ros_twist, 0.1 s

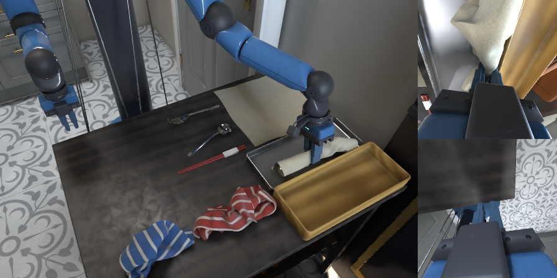R 376 -26 82, 0 0 -100, 51 -86 0, 14. L 449 693 59, 22 13 -97, 83 49 26, 15. Base. Camera 1026 428 790, -65 -4 -76, -5 100 -1

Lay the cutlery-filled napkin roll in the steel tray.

right_twist: {linear: {x: 0.000, y: 0.000, z: 0.000}, angular: {x: 0.00, y: 0.00, z: 0.00}}
right_gripper: {position: 0.014}
left_twist: {linear: {x: -0.011, y: -0.009, z: -0.025}, angular: {x: 0.00, y: 0.00, z: 0.00}}
left_gripper: {position: 0.010}
cmd_vel: {linear: {x: 0.000, y: 0.000}, angular: {z: 0.00}}
